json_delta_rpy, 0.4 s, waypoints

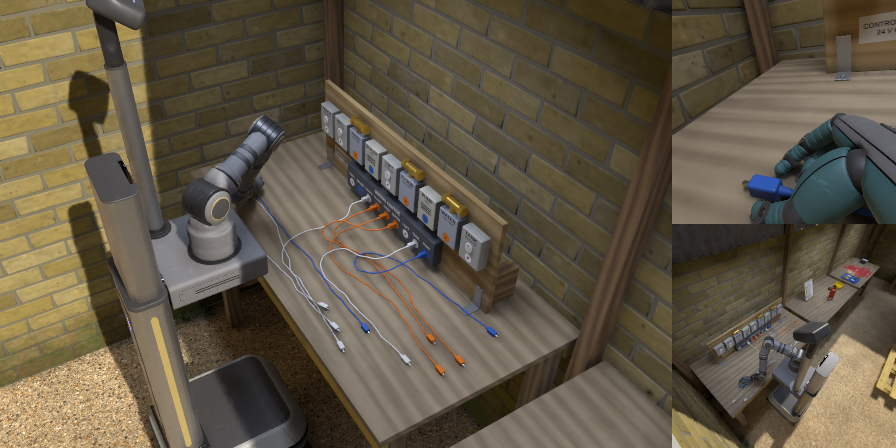R 328 410 12, -1 82 -58, 100 1 0, 17, tips 13 18 104, 13 59 105, 5 36 62. Base. Camera -300 -1344 1318, 38 68 -63, 87 -49 -1

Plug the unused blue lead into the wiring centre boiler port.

{"arm": {"position": {"x": 0.3, "y": 0.3, "z": -1.3}, "grip": 0.10, "thumb": {"thumb_x": -0.4, "thumb_y": 6.1, "thumb_z": 0.0}, "index": {"index_x": 0.1, "index_y": -7.8, "index_z": 0.1}, "middle": {"middle_x": 0.0, "middle_y": 0.0, "middle_z": -0.2}}}
